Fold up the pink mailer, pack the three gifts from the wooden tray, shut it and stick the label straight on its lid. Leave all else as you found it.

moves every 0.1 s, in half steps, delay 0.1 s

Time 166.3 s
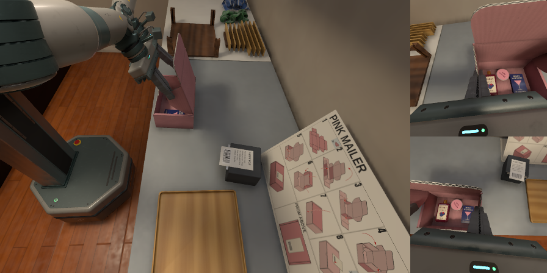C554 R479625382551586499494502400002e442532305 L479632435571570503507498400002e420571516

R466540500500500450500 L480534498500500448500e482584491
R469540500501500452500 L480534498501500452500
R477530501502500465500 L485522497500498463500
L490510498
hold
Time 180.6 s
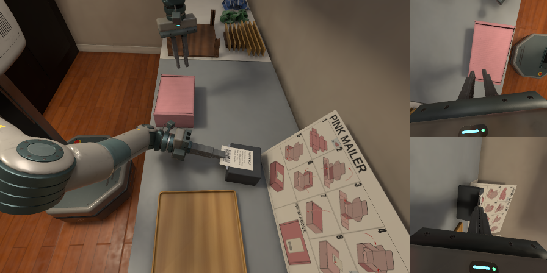C554 R527645336598516487516401498000e434579286 L486622423509599493404506473022e431541497

L509504430514544507500e533510396
L506502448509532505500
L502500472505516503497
hold
hold
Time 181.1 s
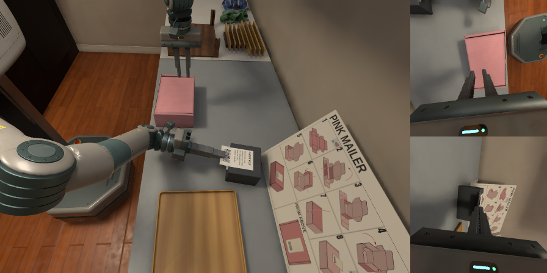C554 R527645336598516487516401498000e434579286 L487623411502600500400502498022e437542480

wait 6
L500498503
hold
hold
hold
hold
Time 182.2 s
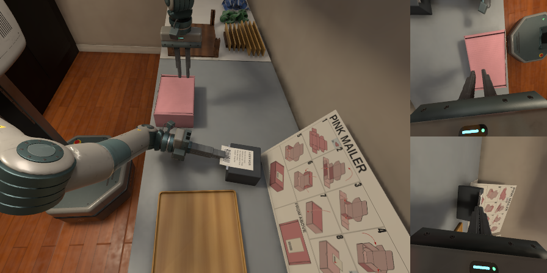C554 R527645336598516487516401498000e434579286 L488623411502600500400502499019e437542480

R494484500
R486464502
R458436506e495460475
R426420515e491452468
R403422534e497464484
R394438555e504484502
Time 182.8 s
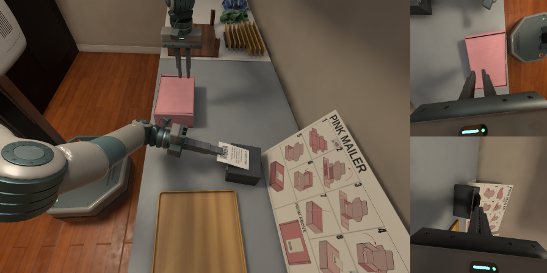C554 R522638337598518487517402498000e433574282 L488623410502600500400502499019e437542480

R392460577e517506533
R394478592e526524556
R395488601e532536575 L498500501
R394492604e534542587
R394492604e531550596
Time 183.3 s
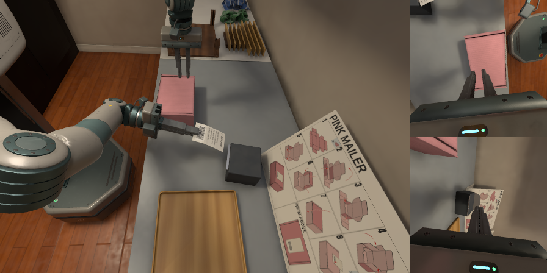C554 R499630353598518487518402498000e437575290 L488623411502600500400502499019e437542480

R397494602e528552602
R414494588e521550590
R434496574e493586550
R449496558e460628515
R456498547e441650498
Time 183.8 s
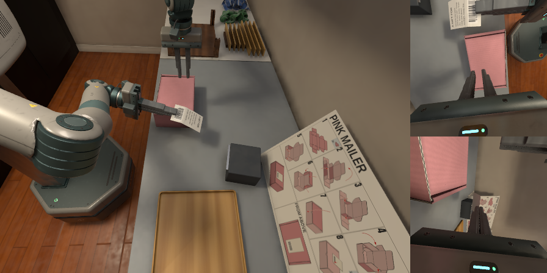C554 R483629369598518487518402498000e440583304 L488623411502600500400502499019e437542480

R457496549e440642509
R457496573500494497500e451618538
R460498604500490497500e463600568
R467502629500484497500e463594583
R475502641500482497500e455596590
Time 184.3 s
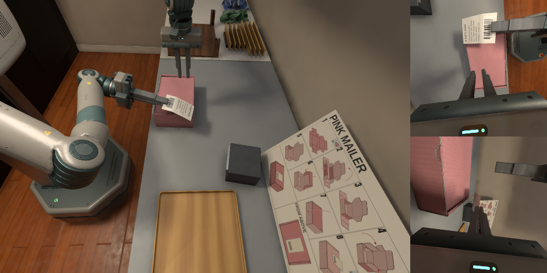C554 R474629385598518490518402498000e429613313 L488623411502600500400502499019e437542480

R480504644500480497500e444598589
R484502631500480497500e443588582
R489500590e457560554
R494498549
hold
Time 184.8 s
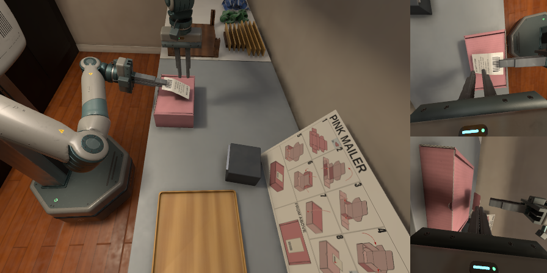C554 R470630409598518501518402500000e420628327 L488623411502600500400502499019e437542479

hold
hold
hold
R497512497e484516493 L499514498
R497526497e467532489 L499532498
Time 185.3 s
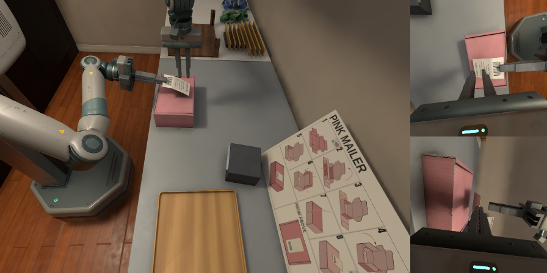C554 R471630411599517502517401500000e420629327 L488623411502600500400502499019e437542479

R496538495e463536490 L497550497
R493540498 L497558497
R490538498 L499560498
R489534499500498500500 L497562500
R489526499 L497560500
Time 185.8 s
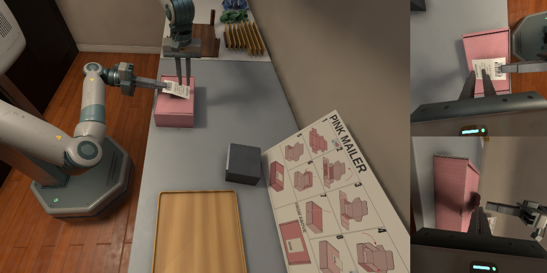C554 R470638410599517502517401500000e413635326 L488635410502600500400502499019e438549479

R492520499 L497556500
R493512501 L497548500
L498538501e503522495
L497528500
R497498500 L500520500
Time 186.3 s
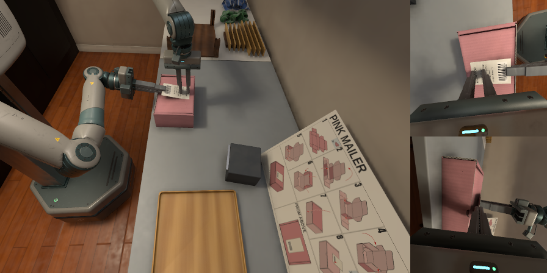C554 R469641410598517503517401500000e412636325 L488644411502600500400502499019e438555478

L499512498
R497498500500500500513
hold
hold
hold
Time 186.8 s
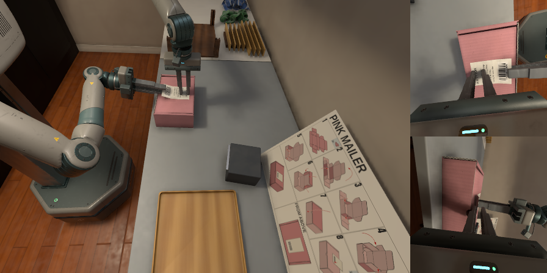C554 R468641410598517503517402500013e412636325 L488645411502600500400502499019e438555478

R494498500
R470494499e473526505
R442488499e444548508 L497504500
R428486501e425560513 L494488500
R427482504e422558519 L489468499
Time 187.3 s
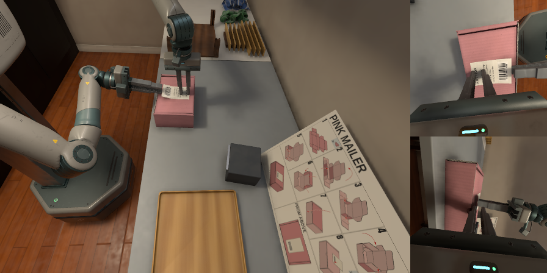C554 R462640411598518503518402500013e405641326 L488645411502600500400502499019e438555478

R433480507e424552525 L463458500
R435476510500502500515e426548530 L439460499
R443472513500502506500e431542537 L423488499
R455470514499500511516e436536546 L428512501
R464466517500500516500e440530556 L448528500
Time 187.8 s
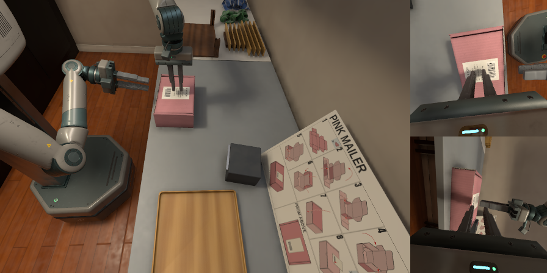C554 R450635413598521502521402500045e391651332 L478640410503600500400503499019e437551483

R472464516500500518515e443526566 L469530500
R474460519501500520500e444522576 L486526499
R476460518500500518500e448516581 L493522498
R480470514500500513500e462510561 L496514498
L497500500
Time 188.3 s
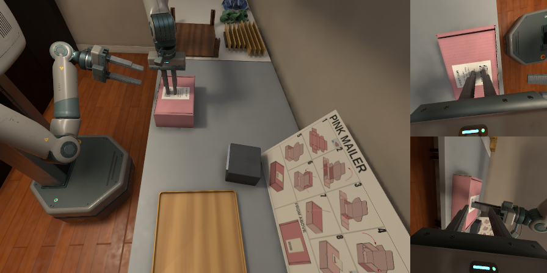C554 R445629416595532503532405501060e381655343 L474645410503600500400503499019e437553484

L497466503
L498428510500502500513
L504406536500512500500e485446538
L506408566500524500512e476444559
L507424596500534500500
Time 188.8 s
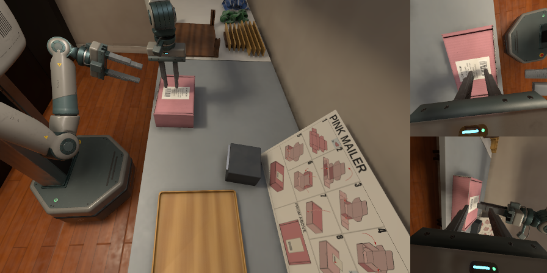C554 R444627416594534503534406501060e379655347 L475634415503600500400503504044e435546489

L510436609500538500513
L511442616500538500500
L512444617500538500513
L512444617500540500500e455476580
L509446610503538500500e455476571
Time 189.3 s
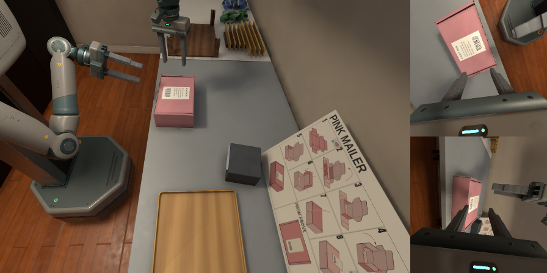C554 R445627417594534503534406501060e379656347 L477622438503600498405503530070e426541507

L507460580503528500500
L502476543
L500490516
hold
hold
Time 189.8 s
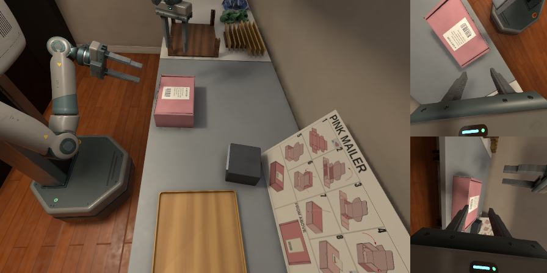C554 R445627417594534503534406501060e379656347 L478617448502600499409503542070e422539513

hold
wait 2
R499498496 L497498497
L498498494
hold
hold
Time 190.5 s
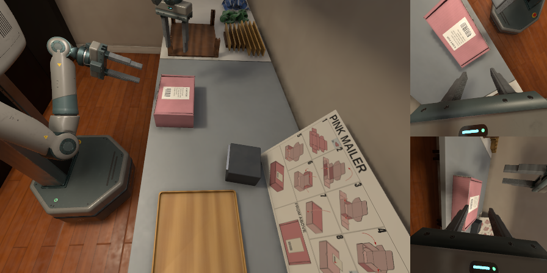C554 R445627416594534503534406501060e379656347 L478617448502600499409503541070e422539513

hold
R499498498
hold
hold
hold
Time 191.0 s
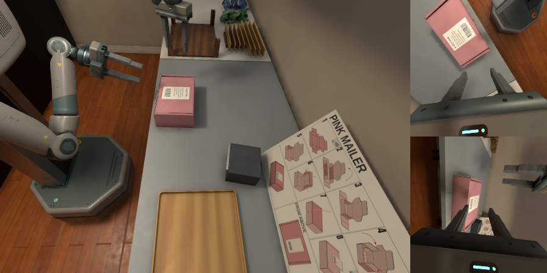C554 R445627416594534503534406501060e379655347 L478617448502600499409503541070e422539513

hold
hold
hold
hold
hold
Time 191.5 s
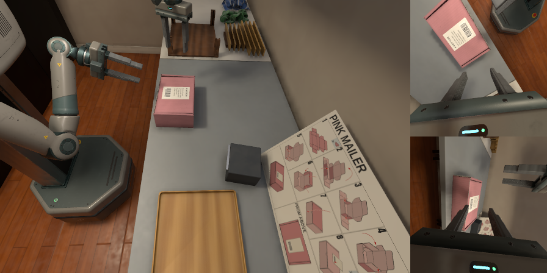C554 R445627416594534503534406501060e379655347 L478617448502600499409503541070e422539513

done
